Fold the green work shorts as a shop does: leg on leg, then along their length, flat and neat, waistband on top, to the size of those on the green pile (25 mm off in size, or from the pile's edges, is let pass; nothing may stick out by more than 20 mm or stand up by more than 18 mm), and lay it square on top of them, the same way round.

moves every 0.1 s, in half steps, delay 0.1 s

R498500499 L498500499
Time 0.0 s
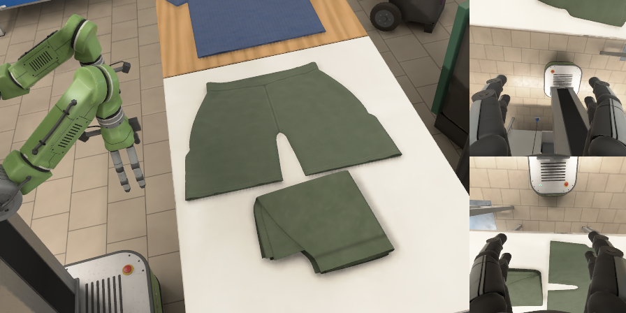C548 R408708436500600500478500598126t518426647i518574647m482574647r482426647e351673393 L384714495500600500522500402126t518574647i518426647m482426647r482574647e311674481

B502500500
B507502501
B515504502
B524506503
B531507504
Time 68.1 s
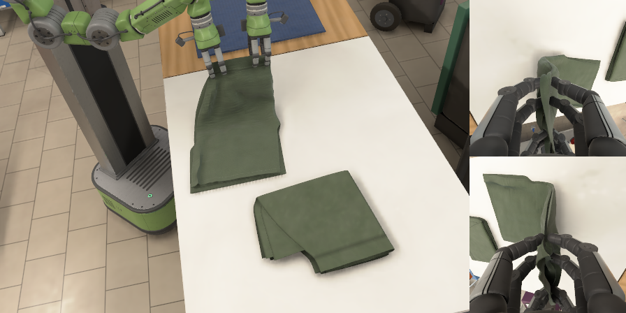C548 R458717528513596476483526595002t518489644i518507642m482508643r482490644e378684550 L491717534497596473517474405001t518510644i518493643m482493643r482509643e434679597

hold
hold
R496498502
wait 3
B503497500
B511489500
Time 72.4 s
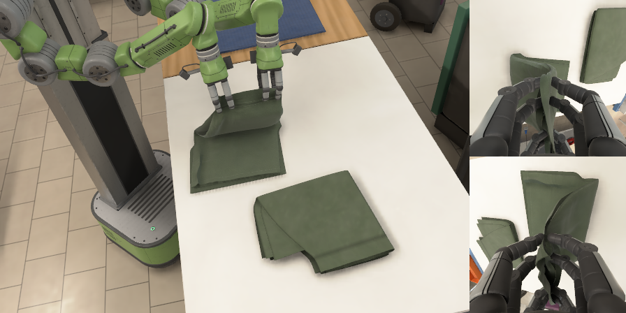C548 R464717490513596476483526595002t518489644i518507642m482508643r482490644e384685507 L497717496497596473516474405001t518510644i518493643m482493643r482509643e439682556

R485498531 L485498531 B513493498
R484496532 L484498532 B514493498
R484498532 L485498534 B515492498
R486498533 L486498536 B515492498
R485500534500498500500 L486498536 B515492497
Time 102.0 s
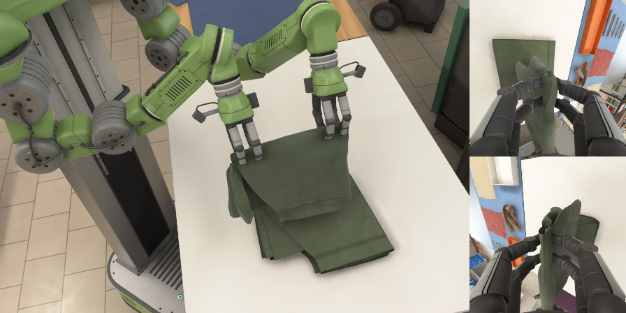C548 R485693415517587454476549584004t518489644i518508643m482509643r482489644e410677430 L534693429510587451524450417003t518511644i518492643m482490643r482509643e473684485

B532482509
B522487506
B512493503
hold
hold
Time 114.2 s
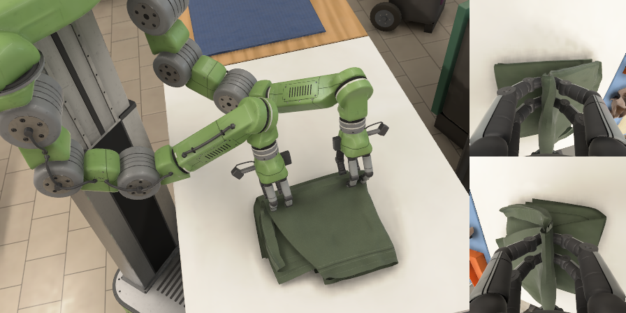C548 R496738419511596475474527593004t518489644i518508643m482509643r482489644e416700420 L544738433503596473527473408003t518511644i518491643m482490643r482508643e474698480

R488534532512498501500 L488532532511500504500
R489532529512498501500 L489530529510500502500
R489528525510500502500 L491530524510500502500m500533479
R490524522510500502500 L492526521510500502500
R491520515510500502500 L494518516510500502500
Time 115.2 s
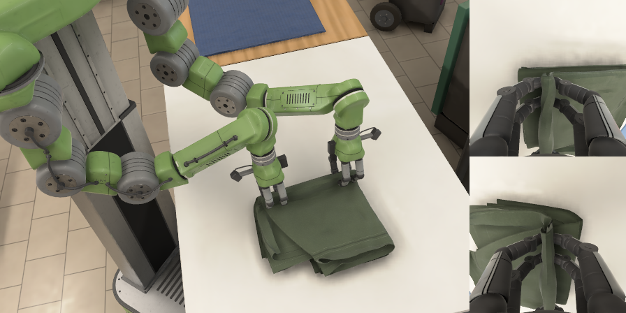C548 R493748428509599486473516595004t518489644i518508643m482509643r482489644e414704420 L542748441500599483527484405003t518511644i518491643m482490643r482508643e471700481

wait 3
R494502507 L496502506
R493504514 L493504514
R493506519 L493506519503498501500
R493506519503500501500 L493506519504498500500
R492504517 L494504516504500500500
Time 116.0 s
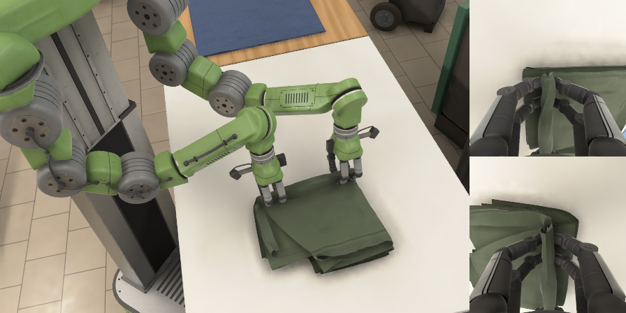C548 R492749431508599487473515595004t518489644i518508643m482509643r482489644e414705421 L541749444500599484528485405003t518511644i518491643m482490643r482508643e470700483

R492504512 L495504513
R495502509 L495502509
R496500506503500501500i500468480m500468480r500535478 L494500507m500533480
R496498506t500522488i500469481m500469481r500534479 L496498506t500478488i500531481m500532480r500469480
R496498506i500470482r500533480 L496498506i500530481m500531481r500470481
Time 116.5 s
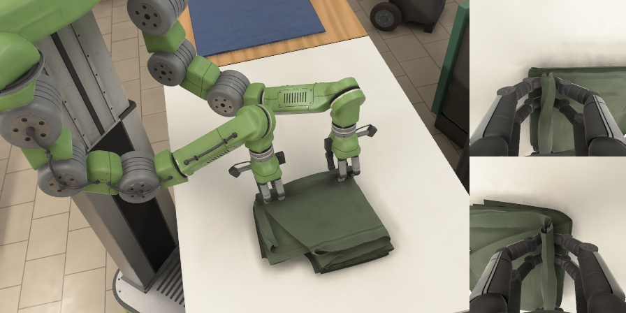C548 R492750434508599488473514595004t518489644i518508644m482509644r482489644e414705422 L540750447500599485527486405003t518511644i518491643m482490644r482508643e469701483

R494500507t500516493i500477488m500477488r500525487 L496498506503500501500t500484493i500523488m500524488r500477488
R494500507502498499500t500503499i500495498m500494498r500507497 L496498506t500497499i500505498m500506498r500495498
R496498506t500494502i500508502m500507502r500494501 L496498506t500506503i500492503m500494503r500508503
R496498506503500501500t500493502i500510503m500509503r500492502 L496498506t500508503i500490503m500492503r500510503
R495498504t500490502i500513502m500512502r500490502 L496498506t501510502i500487503m500489502r500513503
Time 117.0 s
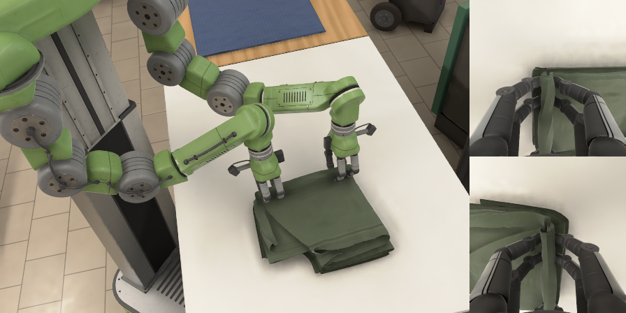C548 R491750435508599489472513595015t518484646i518515646m482515646r482484646e414705422 L540750448499599487527487405015t518516647i518485646m482485646r482514646e469701484

R495498504m500509501 L496498506t501506501i500492502m500493501r500509502
R495498504502500499500t500494500i500506500m500507500r500494500 L496498506503500501500t500506500i500494500m500493500r500509500
R496498506t500498500i500502500m500502500r500498500 L495498504t500501499i500499499m500499499r500502499
Rt500497500i500503500m500503500r500496500 L495498504t500503499i500497499m500496499r500503499
R497498503 L495498504t500501500i500498500m500498500r500501500
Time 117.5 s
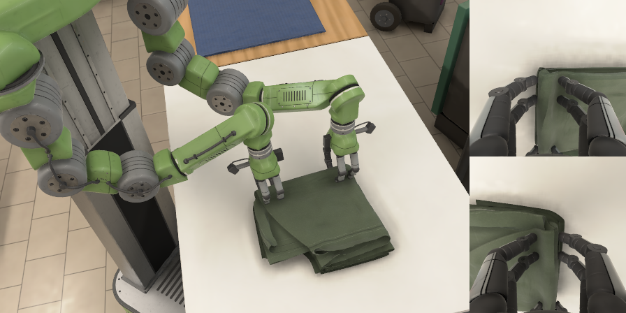C548 R491750437507599490473512595032t518476647i518524647m482524647r482476647e414705422 L539750450499599488527488405031t519524647i518476647m482477646r482524646e469701484

R495498504t500496500i500505500m500504500r500495500 L495498504t500505500i500495500m500495500r500505500
R496498506503500501500t500498500i500502500m500502500r500498500 L495498504502500499500t500503500i500497500m500497500r500503500
R496498506t500495500i500505500m500505500r500495500 L496498506t500505500i500495500m500494500r500506500
R495498504 Li500496500m500496500
L497498503
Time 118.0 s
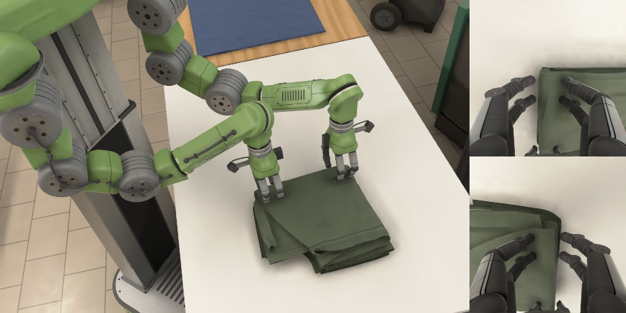C548 R490750438507599491473510596044t518470647i518530647m482530647r482470647e414705422 L539750451499599488527489404043t519530647i518471647m482470647r482530646e468701485

hold
Lt500501500
hold
hold
hold
L497498497
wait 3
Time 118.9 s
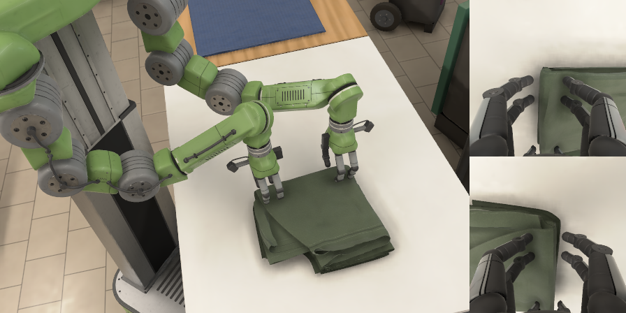C548 R490750438507599491473510596046t518469647i518531647m482531647r482469647e414705422 L539750451499599488527489404046t519531647i518469647m482469647r482531646e468701485

hold
R497488499t500498500i500502500m500501500r500498500 L498486501t500502500i500498500m500498500r500502500
R498476501m500502500 L498476501t500503500i500497500m500497500r500503500
R496470502t500497500i500503500m500503500r500497500 L496470502m500497500
R496470502 L496470502t500502500i500498500m500497500r500502500
R496470502t500497500i500503500m500503500r500497500 L496468502t500502500i500497500m500497500r500503500
R496472500 L497470503t500502500
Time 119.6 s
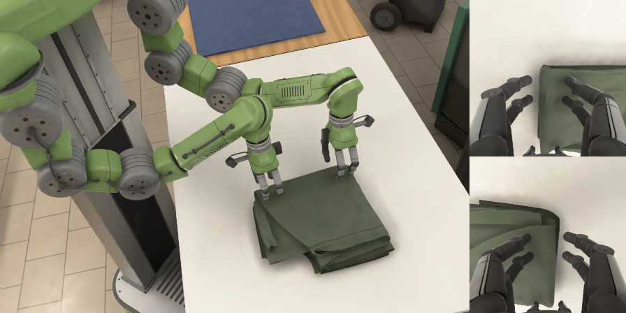C548 R490744439507599491473510596052t518466647i518534647m482534647r482466647e415702423 L539744452499599488527489404051t519534647i518466647m482466647r482534646e468698485

R488480488t500498500i500503500m500503500r500497500 L494480511501500502500t500503500i500497500m500498500r500503500
R479488472503500501500t500498500 L493486519499500503500m500498500
R470492459t500497500i500503500m500503500r500497500 L491490528497498503500t500503500i500497500m500497500r500503500
R465492452503502501500 L491488533m500497500
R463490447502502504500t500496500i500504500m500504500r500496500 L489488538497498503500t500503500i500496500m500496500r500504500
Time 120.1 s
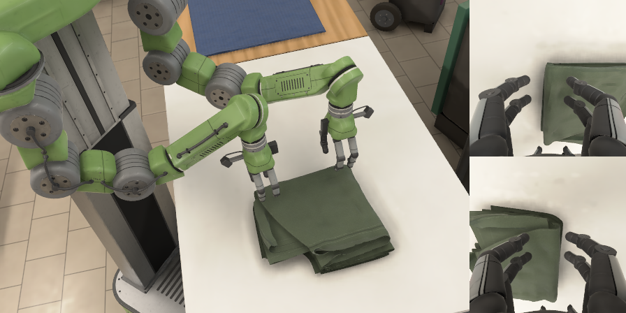C548 R486740433507599493473509596059t518462647i518537647m482537647r482463647e410702419 L538740456497599487528488405059t519538647i518463647m482463647r482537646e467696487

R461490443502502504500t500498500i500503500m500503500r500497500 L488488541497500503500
R459490437502502504500t500496500i500505500m500505500r500495500 L488486542497500503500t500504500i500495500m500495500r500505500
R455492435503502503500t500498500i500503500m500503500r500497500 L487486545497500503500i500498500m500498500r500502500
R453490434t500495500i500505500m500505500r500495500e457484482 L488486547495498504500t500505500i500495500m500495500r500505500e496496511
R453490434502500504500t500498500i500502500m500502500r500498500e472488491 L486486548495498504500t500502500i500498500m500498500r500502500e494488516
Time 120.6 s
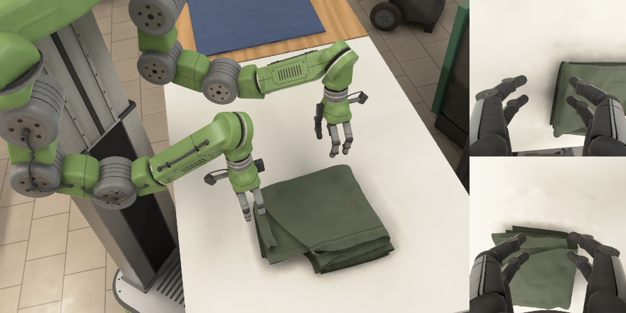C548 R476738417504600496474505596068t518458647i518542647m482542647r482458647e399701414 L535737467495599484529486405068t519542647i518458647m482458647r482542646e465695491

R454490433502502504500t500495500i500505500m500505500r500495500 L488484547497498503500t500505500i500495500m500494500r500505500
R455492435503502503500t500497500i500503500m500503500r500497500 L488488547497500503500t500502500i500497500m500497500r500503500
R456490436503502503500t500495500i500506500m500506500r500494500 L489488544497500503500t500505500i500494500m500495500r500506500
R460490441502502504500t500498500i500503500m500503500r500497500 L488486542497498503500t500502500i500497500m500498500r500503500
R462492445t500495500i500505500m500505500r500495500 L489486538497498503500t500505500i500495500m500495500r500505500
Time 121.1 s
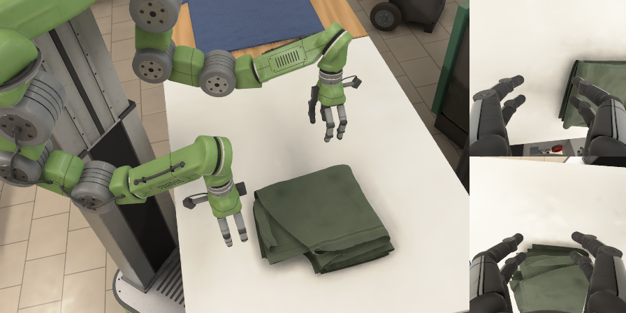C548 R465735401502600499475502597080t518452647i518548647m482548647r482452647e391699412 L533734479492598480531484406080t519548647i518452647m482452647r482548647e463691495

R464492450502500504500t500497500i500502500m500502500r500498500 L490488535497500503500t500502500i500498500m500498500r500502500
R469492455t500496500i500504500m500504500r500496500 L491490533497500503500t500504500i500496500m500496500r500504500
R475494463501502502500 L492492526
R484496479 L494494516
L498496505501500502500
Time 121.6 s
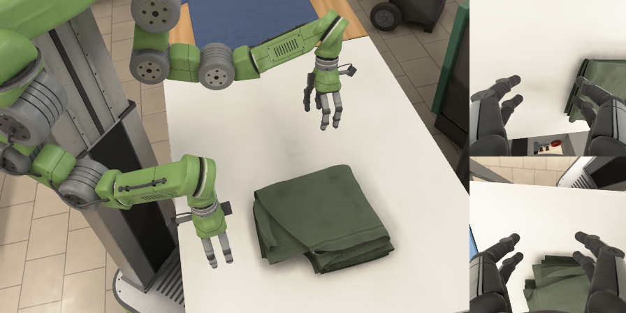C548 R457734390500600500476500597090t518447647i518553647m482553647r482447647e388696411 L531731487490597478532482407089t519553647i518448647m482448647r482552647e462688498

hold
hold
hold
hold
L496498500 B504497498
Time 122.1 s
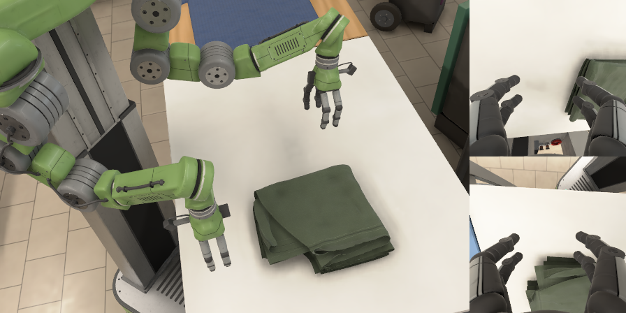C548 R457734389500600500476500597090t518447647i518553647m482553647r482447647e388696411 L531731487489597478532483407089t519553647i518447647m482448647r482553647e463688497

B514490491
B527481482
L502500490 B538473474
B542470472
B539472474
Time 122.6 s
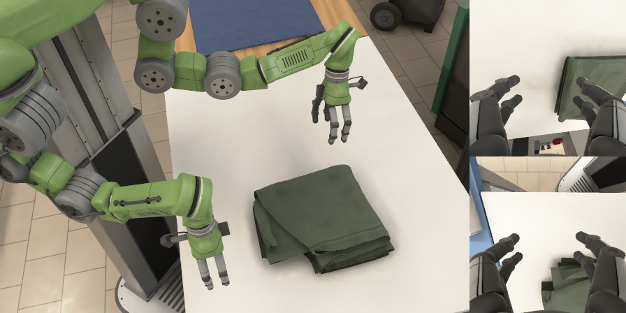C548 R458733370500600500483500598090t518447647i518553647m482553647r482447647e390696396 L538731463488597479526482405090t519553647i518447647m482448647r482553647e470688477

B528480481
B514490490
hold
hold
hold
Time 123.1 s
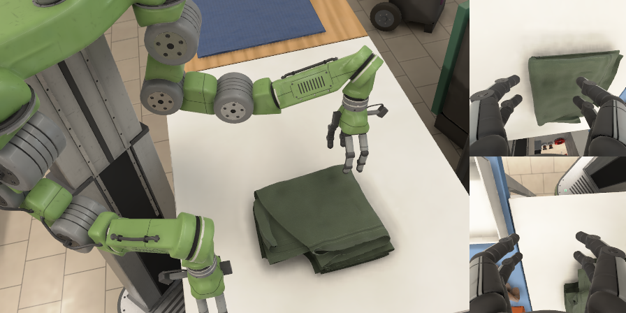C548 R458733360500600500486500599090t518447647i518553647m482553647r482447647e390696388 L541731450487597479523483404090t519553647i518447647m482448647r482553647e474687466

hold
hold
hold
hold
hold
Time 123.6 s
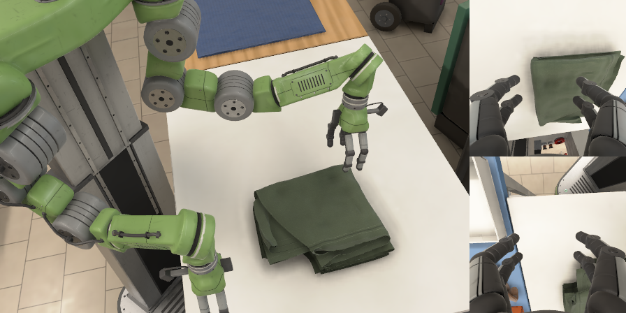C548 R459734358500600500486500599090t518447647i518553647m482553647r482447647e391696388 L542731448487597480522483404090t519553647i518447647m482448647r482553647e474688466

hold
hold
R512498505t500501500i500499500m500499500r500501500 L502498487503500501500t500499500i500501500r500499500
R527496507503498501500t500503500i500498500m500498500r500502500e519488493 L506496474504500500500t500498500i500502500m500502500r500498500
R538494513504498500500t500505500i500497500m500497500r500503500 L506494466506500499500
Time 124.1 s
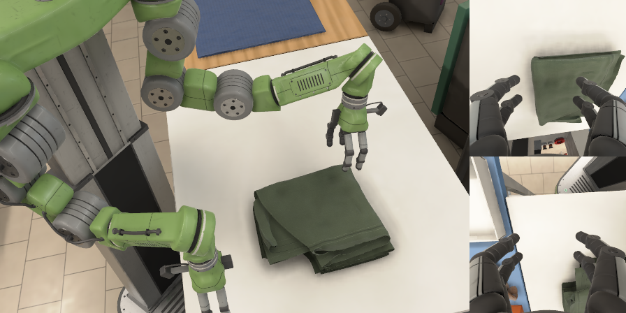C548 R461733360500600500486500599088t518448647i518552647m482552647r482448647e393695387 L542731447487597481523484404088t519552647i518448647m482448647r482552647e475687465

R539494516506498499500t500511500i500488500m500488500r500512500 L508494465506498499500t500497500i500502500m500502500r500497500
R543496519505498497500t500502500i500497500m500497500r500503500 L506496462509498499500t500497500i500505500m500505500r500495500
R547494521503496498500t500506500i500487500m500487500r500513500 L507496459509498499500t500490500i500516500m500516500r500484500
R552496523504496500500t500496500i500501500m500501500r500498500 L508498454509500499500t500498500i500502500m500502500r500498500
R555498524506496499500t500499500i500495500m500495500r500505500 L510500450509500499500t500493499i500512499m500512499r500488499
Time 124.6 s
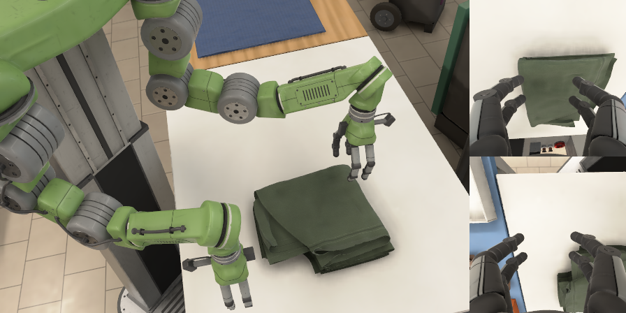C548 R473732365500600504483496598070t518456647i518542647m482542647r482458647e403694385 L544730437487598488523491403070t519544647i518458647m482458647r482542647e479687461

R560500523508498498500t500499500i500503500m500503500r500497500 L510502450511498498500t500502500i500496500m500496500r500504500
R561500525507496496500t500502500i500500499m500500499r500501500 L509502448511498498500t500502500i500499500m500498500r500502500
R562500527505496497500i500497499m500497499r500503499 L511502447511498498500t500501500m500496500
R562502527506496499500t500508499i500486498m500487498r500513498 L511504447512498500500t500497500i500501500m500501500r500499500
R562504527508496498500t500504500i500498500m500498500r500502500 L510506446512498500500t500494500i500508500m500508500r500491500
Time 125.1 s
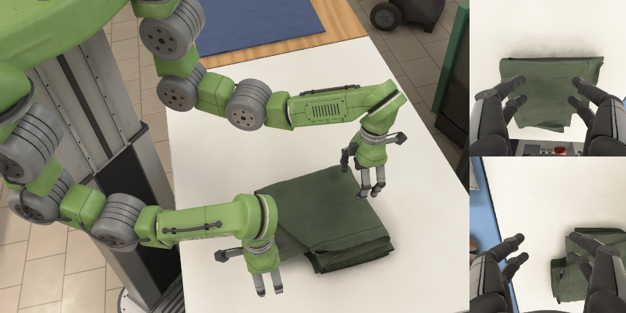C548 R489733372500599510480490597066t518457647i518538646m482539646r482461646e417694383 L548732424487599498525501403071t519544646i518457647m482457647r482544647e485686453

R563506526t500507499i500491499m500491499r500509499 L510508446511500498500t500498500i500502500m500502500r500498500
R563508526505498497500t500502500i500503501m500503501r500497501 L510510446511500498500t500495500i500506500m500507500r500494500
R561508525508496498500t500502500i500501501m500500501r500500501 L509510448511498498500t500498500i500500499m500501500r500500499
R558508524508496498500t500502501r500498501 L509510448509498499500t500496499i500506499m500505499r500494499
R554508522505496497500t500503500i500499500m500499500r500501500 L509510451508500498500t500498500i500501500m500500499r500499500
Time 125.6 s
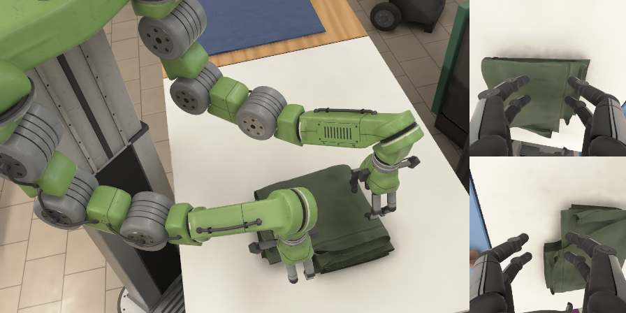C548 R506735378500599516477484596058t518463647i518536647m482536647r482464647e432692382 L551735411487599508526511404059t519538646i518463646m482463647r482537646e492684443

R552510523505498497500t500503500i500494499m500494499r500506499 L510510453508500498500t500496500i500505500m500505499r500495500
R550510522505498497500t500509498i500485497m500485497r500515497 L507512457508498498500t500498501i500500501m500500501r500501501
R546512520505498497500t500502500i500498500m500498500r500502500 L507512459509498499500i500499500
R541512515505498497500t500508499i500491499m500491499r500509499e522496499 L506512462509500499500i500499500r500501500e519466466
R536512514t500498501i500505501m500505501r500495501 L507512468506500499500e519466468
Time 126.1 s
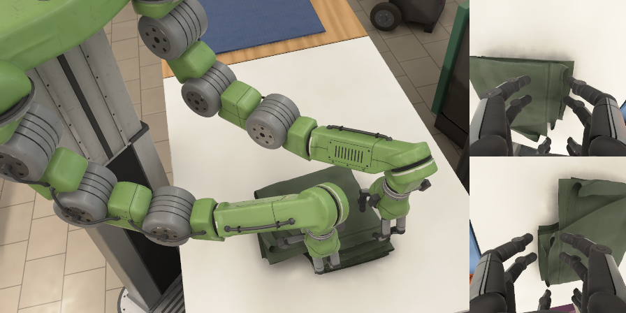C548 R519738384500598520474480595043t518470646i518528646m482528646r482472646e443690382 L554738400487598516526519405055t519535647i518465647m482464647r482536647e498680433

R530510513503498498500i500504501m500504501 L503510473503498498500m500501500
R517506509 L500506484
hold
hold
hold
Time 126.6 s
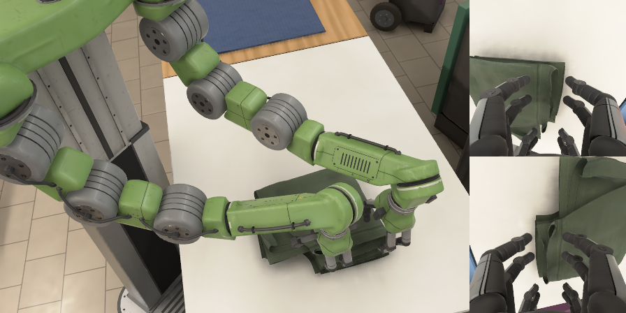C548 R523740386501598522473479594048t518468647i518532647m482531647r482469646e446689382 L555740396488598518527521406055t519535647i518465647m482465647r482535646e499677430

hold
hold
R499510498 L497510499
R499522498 L497522499
R499530498 L496530498
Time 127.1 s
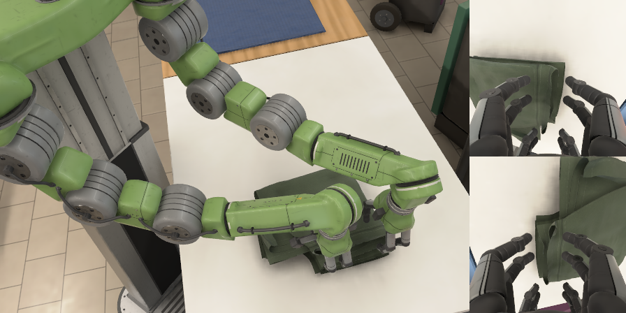C548 R524742386501598522473479594048t518468647i518532647m482531647r482469646e446689382 L555742396488598518527521406055t519535647i518465647m482465647r482535646e499679430

R500530500 L496528498
R498530501 L496528498
R497528499 L496526498
R497520499 L495522499
R497514499 L496516500
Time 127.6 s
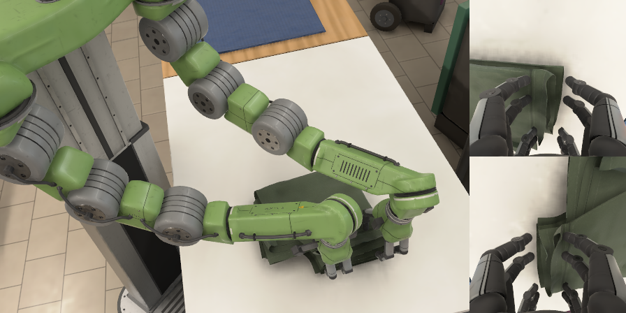C548 R524750386501598522473479594048t518468647i518532647m482531647r482468646e446691382 L555750395487598518527521406055t519535647i518465647m482465647r482535646e500681429

R498512501 L497512502
R497512499 L497510499
R497512499 L497510499
R497512499 L497510499
R496512500 L497510502
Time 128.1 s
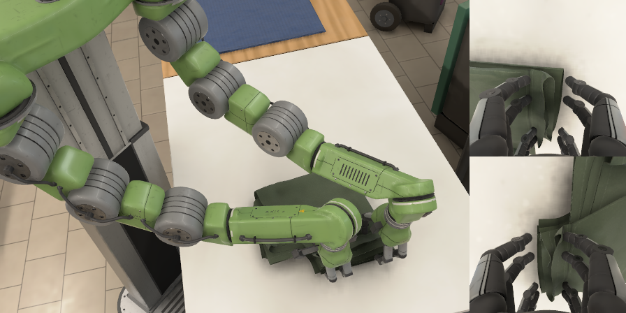C548 R524753386501598522473479594048t518468647i518532647m482532647r482468646e447691382 L555753395488598518527521406055t519535647i518465647m482465647r482535646e500682429

R496512500 L497512502
hold
Li500501500
hold
Lm500500499
R497502499t500502500i500498500m500498500r500502500 Lt500497499i500503500m500503499r500498500
R496502498t500505499i500493499m500493499r500507499 L496500498t500496499i500505499m500506499r500495499
R498502497t500502500i500498500m500498500r500502500 L498500497t500489497i500515497m500516497r500485497
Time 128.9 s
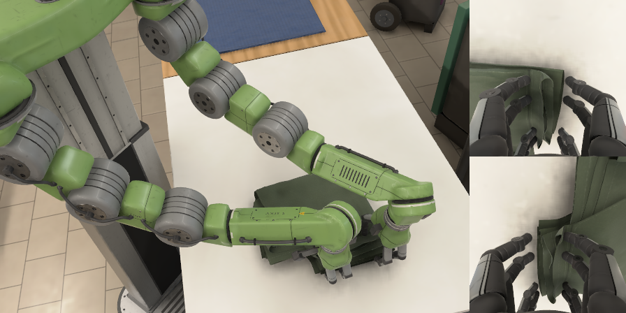C548 R524755386501597522473479594047t518469647i518532646m482531647r482469646e447692382 L555755395488598518527521406052t519534646i518465646m482466646r482534646e500683429

R497500495t500504499i500494499m500494499r500505499 L499500494t500497500i500504500m500503500r500497500
R499500494t500512497i500483496m500483496r500515496 L499500494t500493499i500511498m500511498r500490498
R499500494t500503500i500497500m500497500r500502500 L500498493t500482495i500526492m500525492r500476492
R499500494t500506499i500490498m500490498r500510498 L499500494t500471489i500540482m500540482r500461482
Rt500497502i500503502m500504502r500496502 L499500494t500474490i500535483m500536483r500466484
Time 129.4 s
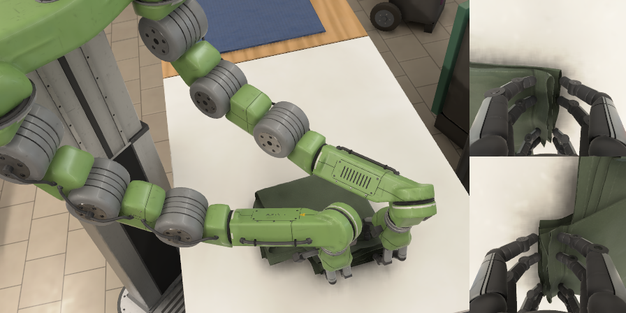C548 R524755385501598522473479594029t518477645i518523645m482521645r482479645e447691381 L555755394488598518527521406015t519517643i518485642m482485642r482514641e501682428

R498500497t500502500i500495500m500495500r500504500 L499498494t500487496i500518493m500518493r500484494
R499500494t500499501i500501501m500502501r500497502 L499498494t500495500i500508499m500510498r500492499
R499500494t500505499i500493499m500494499r500506499 L499500494t500500502i500501502m500503501r500499502
R499500494t500514496i500480493m500481493r500519493 L499500494t500505504i500493505m500494504r500507505
Rt500500501i500500501m500501501r500499501 L499498494t500506503i500491505m500493504r500508505
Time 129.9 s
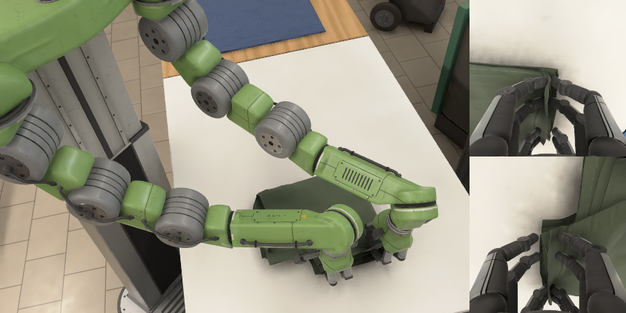C548 R525755384501598522473479594024t518480645i518520646m482518645r482483645e447691381 L555755392488598518527521406003t519511643i518492642m482491642r482508642e502681427

Rt500506498i500489497m500490497r500510497 L498500497t500504502i500493503
Rt500494503i500510504m500511504r500489504 Li500497501r500503501
Ri500509503m500510503r500492502 Lm500499501
Ri500512504m500513504r500491503
Ri500508502m500509502
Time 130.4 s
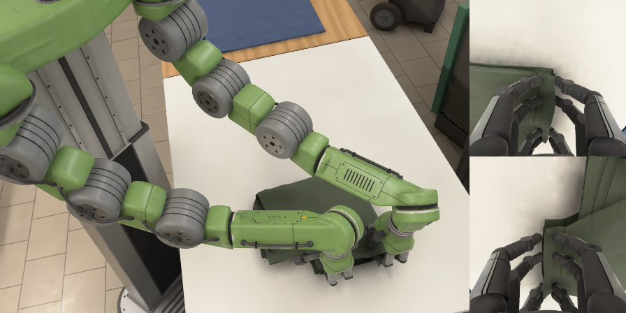C548 R525755383501598522473479594022t518481647i518519646m482519646r482482646e447691381 L556755391488598518527520406014t519516646i518486645m482485646r482515646e502680426

Rm500506502 Li500499501
hold
Rm500502501
Ri500501500m500501500
R497498499m500499500 L497498502
R497492499i500500501m500499500 L497492502
R498486501i500500501m500498500 L497486502
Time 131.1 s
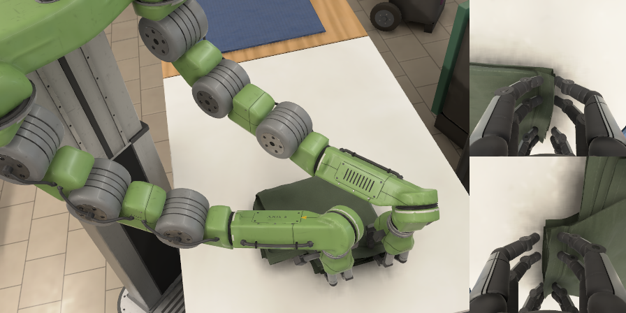C548 R525755383501598522473479594027t518480647i518523647m482524648r482480647e447691381 L556755391488598518527520406014t519516646i518485646m482485646r482515646e502680426

R497482502i500499500 L497482502
R498480501t500498499i500500499m500499499r500498499 L497480502i500499500r500501500
R497486502m500500499r500498500 L496484505t500501500i500498500m500499500r500502500
R497492502t500499500i500500499m500500499 Lt500502500i500498500m500498500
R496496505t500497500i500502499m500503499r500497500 L496498505t500508500i500492500m500492500r500508500
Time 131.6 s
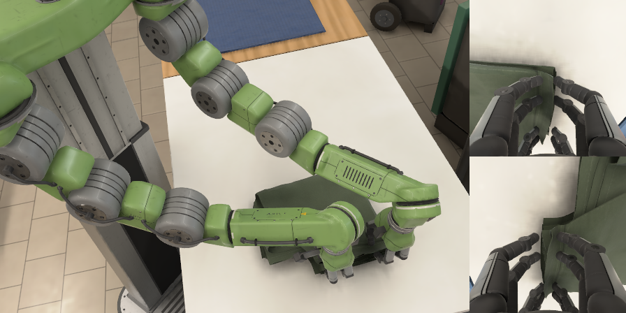C548 R525751383501598522473479594028t518479646i518522647m482522647r482479646e447691381 L556751392488598518527520406016t519516646i518484646m482484646r482516646e501680427

Ri500502500m500503500 L496496505t500503500i500497500m500497500r500503500
R496498505t500495500i500504500m500504500r500495500 L494496506t500506500i500493500m500493500r500507500
R496498505t500498500i500502500r500497500 L494496506t500502500i500497500m500497500r500503500
R496498505t500496500i500505500m500504500r500495500 L497498506t500508500i500492500m500492500r500508500
R496498505t500498500i500503500r500498500 L497498506t500502500i500497500m500497500r500503500
